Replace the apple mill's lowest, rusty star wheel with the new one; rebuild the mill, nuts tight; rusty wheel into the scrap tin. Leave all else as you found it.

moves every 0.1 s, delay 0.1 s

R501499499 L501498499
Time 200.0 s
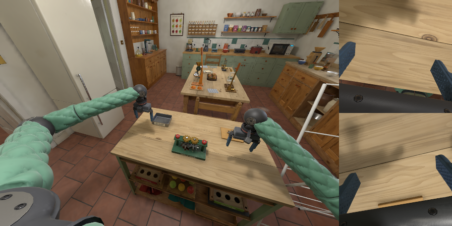C536 R598636355500600500405500531110e661630258 L453632415500600500595500469110e350588342

B500502500
B499508500
B498517500
B498525500
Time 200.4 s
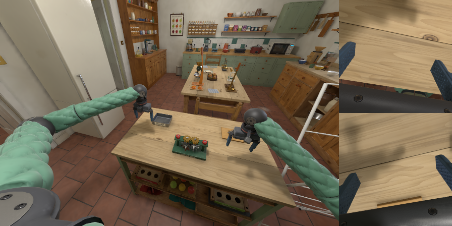C536 R597636356500600500405500531110e659630258 L452631416499600500595500469110e348589343

R496497499 B497532500
B496540501
B496546501
B496551501
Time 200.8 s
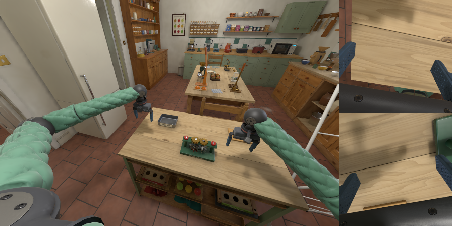C536 R597636355500600500405500531110e660630258 L452631416500600500595500469110e349588342

B495553501
B494556501
L500498498 B495557501
B495558501
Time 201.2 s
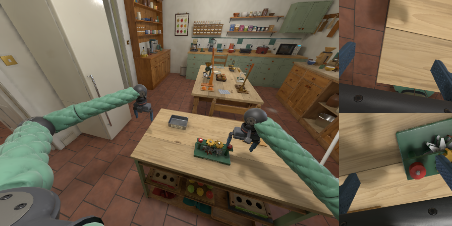C536 R597636355500600500405500531110e661630258 L453631415500600500595500469110e350588342

B495554501
B495552501
B495549501
B496543500
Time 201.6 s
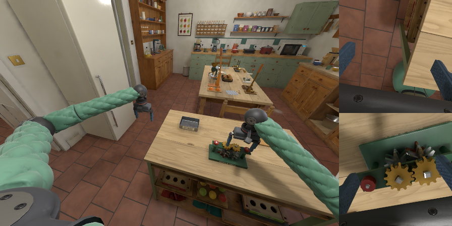C536 R598636355500600500405500531110e662630257 L453632415500600500595500469110e351589342

B497538500
B497529501
B498521501
B499513500
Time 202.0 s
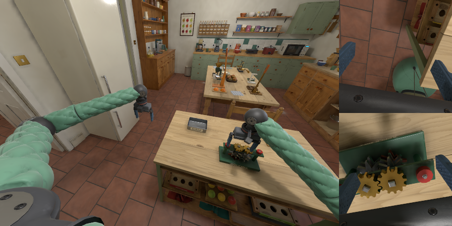C536 R599636355500600500405500531110e663630257 L454632415500600500595500469110e352589342

hold
hold
hold
hold
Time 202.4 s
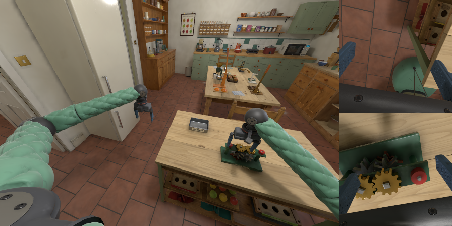C536 R598636355500600500405500531110e661630258 L453631415500600500595500469110e350589343

hold
R499495499500493500460e507487504 L499499499
R502491499500485500500e516473504
R506486499500482500500e520466505
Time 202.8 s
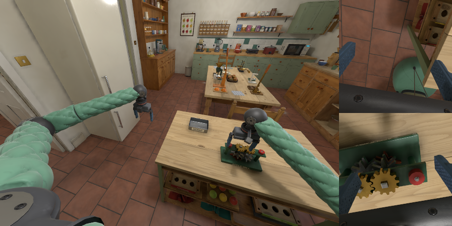C536 R598635355500600500402500520085e665624258 L453632415500600500595500469110e350589342

R508484499500482500500e518466505
R512484500500482500500e518466502
R516484502500483501500e517465501
R520487503500483501500e517466497
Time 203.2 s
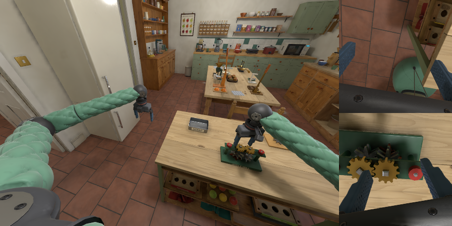C536 R602628356500600500400500494070e673608258 L453632415500600500595500469110e350589342

R523490503500482500500e515468496
R523494502500482500500e514471494
R524496502500483500500e512474493
R524498502501483500500e508482493
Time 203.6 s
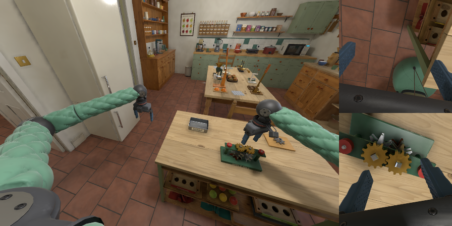C536 R612626358501600499405500467070e680594254 L453632415500600500595500469110e350588342

R522499502501483501500
R520501502500482500500
R517502502500482500500
R512504501500482500500
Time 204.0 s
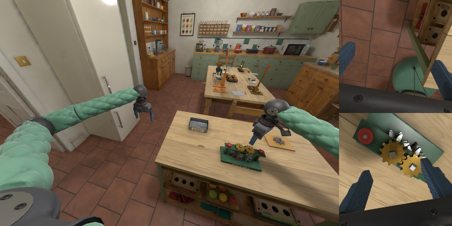C536 R621627359500600500418500443070e682591250 L453632415500600500595500469110e350589342

R507504500500484500500
R503502499500490500500
hold
hold
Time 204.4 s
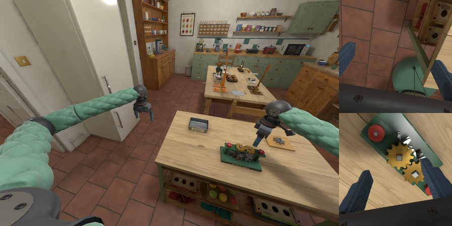C536 R623628359500600500427500431070e683591249 L453632415500600500595500469110e350589342

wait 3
R500497499
hold
R500498498
hold
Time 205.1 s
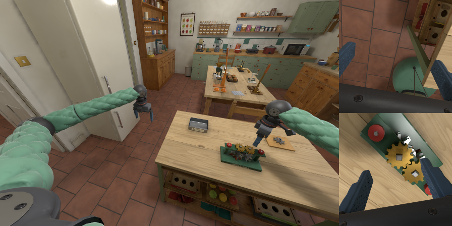C536 R623628360500600500427500431070e683591249 L453632415500600500595500469110e350589342

hold
R496507500
R492517501
R493529501
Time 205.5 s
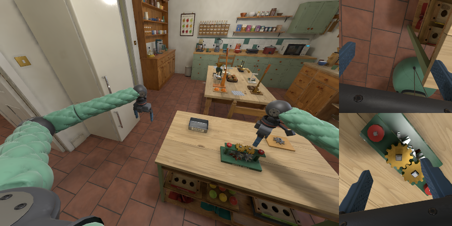C536 R621630360500600500427500431070e682593250 L453632415500600500595500469110e350589342

R496536500
R499537499500501500500
R500529499
R500515499
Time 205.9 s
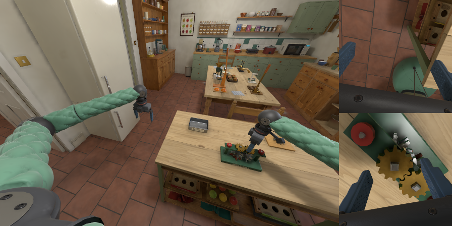C536 R620645360500600499427500432070e680599249 L453632415500600500595500469110e350588342

R500504499
hold
hold
R500499498500500500460 L500498499500500500460
R500499498500500500460
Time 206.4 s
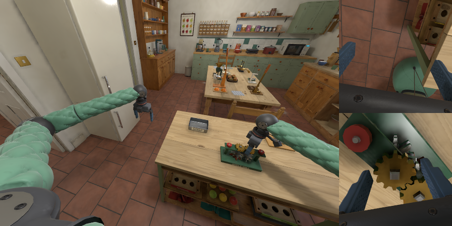C536 R620648360500600500427500432070e680599249 L453632415500600500595500469110e350589342

R500499499501500500460
R501499499501500500460
R500499499500500500490
R500499499500500500490
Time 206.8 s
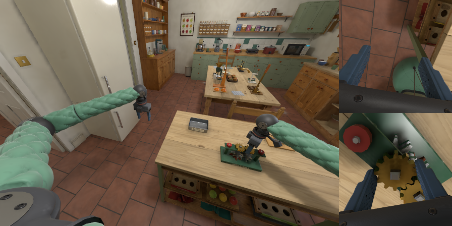C536 R620648360500600500427500432055e680599249 L453632415500600500595500469070e350588342

R500491499500500500490e500496506 L508498496500502500500
R500477499 L521496492501504500500
R507468497500504500500 L535495487501507500500
R520469495501512500500 L547496483500511500500
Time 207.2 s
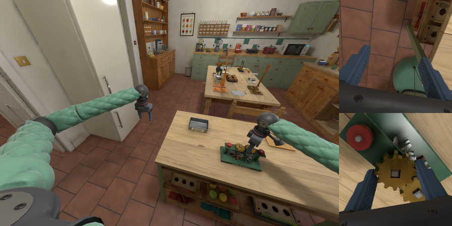C536 R620642360500600500426500432055e682595249 L458631413500600500594500466070e354590345

R535479492501518500500 L555499480500513500500
R546492490500520500500 L556499480500513500500
R553504488500520500500 L555499480500513500500e543512526
R553510489500519500500 L554500481500513500500e542510524
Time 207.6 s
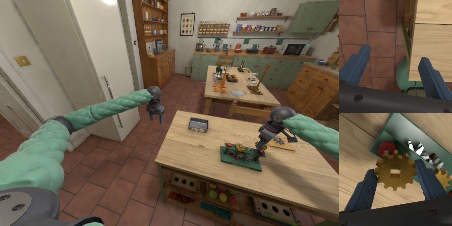C536 R639636356500600500410500457055e685591239 L484631405500600500584500446070e369596356

R552514489500520500500 L554501481500513499500
R550516489500520500500 L553501481500513499500
R548519489500519500500 L552500482500513500500
R548521490500519499500 L553500481500513500500
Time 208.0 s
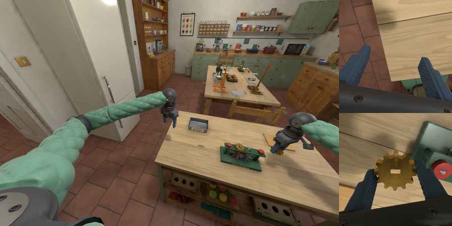C536 R658643353499600500402499482055e687589228 L505632398500600500574500433070e388601365

R545524491501519499500e501502491 L552501481500513500500e547497520
R544527490501520499500e500503493 L552501481500513499500e547487522
R542531490500520500500e498507497 L553501482500514499500e550492519
R537536492500519500500e497512501 L552502481500513500500e554502513
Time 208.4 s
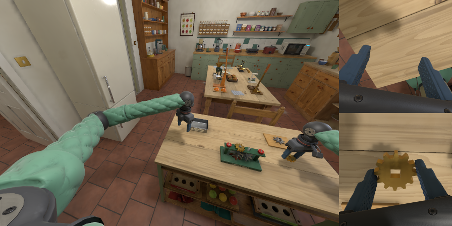C536 R678655349500600500401500511055e687589222 L527632390500600500559500419070e406598373

R528536494500520499500 L553501481500513500500e556506510
R516532496500520499500 L553502482500513499500e556504508
R506521498500515499500 L552502482500513499500
R501511499 L552501481500513499500
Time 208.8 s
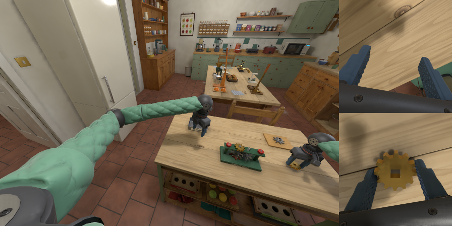C536 R689671347500600500408500539055e685594221 L550634383500600500542500409070e428599377

R499503499 L552501481500513499500
R498500499501500500500 L553502480501513500500
L553502480501513500500
L554502481500514499500e557496496
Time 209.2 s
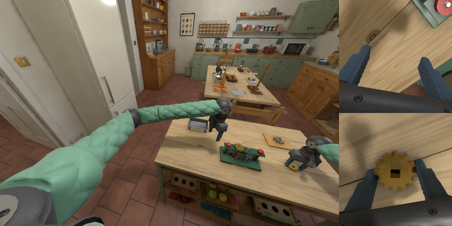C536 R689673347500600500409500542055e685594221 L577636374499600500521500402070e452599377

L553503482500513499500
L552503482500513499500
L548504483500512499500
L537504487501509500500
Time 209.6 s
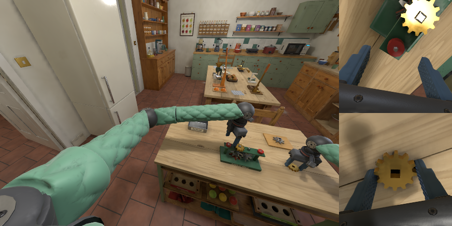C536 R689673347500600500409500542055e685594222 L597637367500600499504499400070e473597374

L524503491501506500500
L510501495
L500499499500500499500
hold
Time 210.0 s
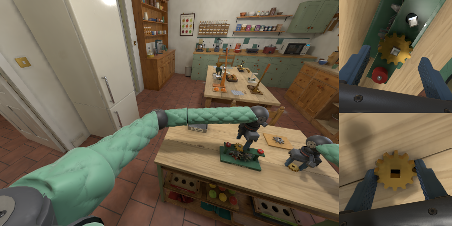C536 R688673347500600500409500542055e685594222 L606639364500600500497500400070e480597372

hold
hold
hold
L498497499
L497497499
